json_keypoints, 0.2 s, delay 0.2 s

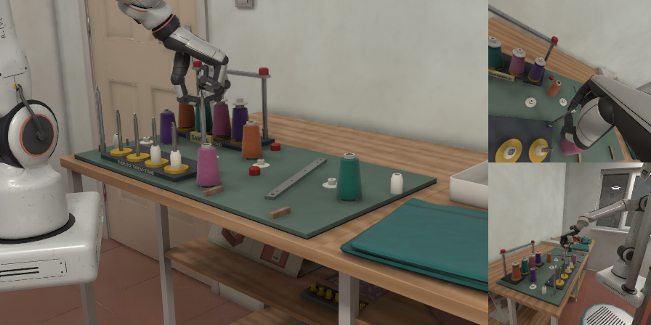R 423 315 169, -1 1 -100, 98 19 -1, 0, tips 25 51 154, 26 80 157, 9 64 89, -15 61 79, -31 60 72. Base. Camera 281 -1173 466, 15 95 -28, 99 -17 -3
{"arm": {"points": [424.4, 313.9, 289.2, 413.7, 313.4, 169.3, 433.3, 317.3, 169.2], "thumb": [25.1, 51.3, 154.3], "index": [25.8, 80.5, 156.6], "middle": [9.2, 64.1, 89.0], "ring": [-14.7, 61.2, 78.9], "little": [-31.5, 59.9, 71.7]}, "base": [0.0, 0.0, 0.000]}

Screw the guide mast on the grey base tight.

{"arm": {"points": [421.1, 315.6, 288.8, 412.1, 319.5, 168.8, 430.0, 310.7, 168.9], "thumb": [26.8, 55.3, 153.2], "index": [26.4, 75.9, 154.3], "middle": [9.2, 63.7, 88.8], "ring": [-15.0, 61.4, 78.6], "little": [-30.5, 59.4, 72.1]}, "base": [0.1, 0.0, 0.000]}
